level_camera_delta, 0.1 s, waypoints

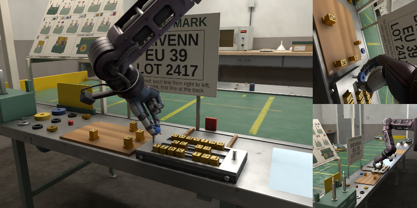R -10 192 543, 43 90 -4, 12 -1 99, 23, tips 13 21 104, 20 56 105, 6 57 105, -9 36 47, -18 36 42. Base. Camera 242, 0 24 97, 100 1 0

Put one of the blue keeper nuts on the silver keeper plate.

R500500500500500500485t500508498i499495499m500495498r500500500l500500500 B500500500
